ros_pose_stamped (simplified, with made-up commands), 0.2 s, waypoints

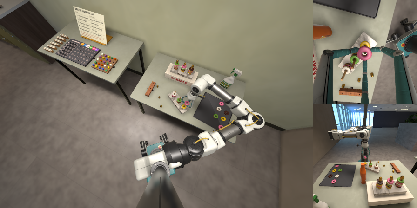R 387 -391 162, 0 0 -100, -41 91 0, 39, tips 0 -27 199, 22 12 199, -22 13 199. Base. Camera 129 -27 1038, 35 -10 -93, -29 -96 0
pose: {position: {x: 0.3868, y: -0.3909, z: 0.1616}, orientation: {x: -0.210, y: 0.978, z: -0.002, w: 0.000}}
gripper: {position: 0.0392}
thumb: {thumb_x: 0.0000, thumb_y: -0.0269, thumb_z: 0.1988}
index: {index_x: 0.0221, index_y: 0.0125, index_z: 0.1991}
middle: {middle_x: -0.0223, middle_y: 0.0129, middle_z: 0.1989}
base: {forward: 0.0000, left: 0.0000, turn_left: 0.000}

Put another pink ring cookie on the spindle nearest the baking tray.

pose: {position: {x: 0.3883, y: -0.3872, z: 0.1594}, orientation: {x: -0.213, y: 0.977, z: -0.001, w: 0.000}}
gripper: {position: 0.0246}
thumb: {thumb_x: 0.0000, thumb_y: -0.0201, thumb_z: 0.1975}
index: {index_x: 0.0129, index_y: 0.0059, index_z: 0.1961}
middle: {middle_x: -0.0124, middle_y: 0.0068, middle_z: 0.1967}
base: {forward: 0.0000, left: -0.0001, turn_left: 0.000}
